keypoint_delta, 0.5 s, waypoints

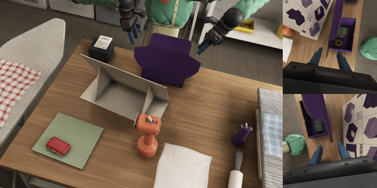R 43 820 1082, 32 94 -15, -25 -7 -97, 48. L 365 800 1013, -50 86 -7, 26 23 94, 48. Base. Camera 1060, 7 75 66, 100 -9 0

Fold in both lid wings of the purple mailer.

R500499501501501499501501499 L506510469537506524538528520 B500500500
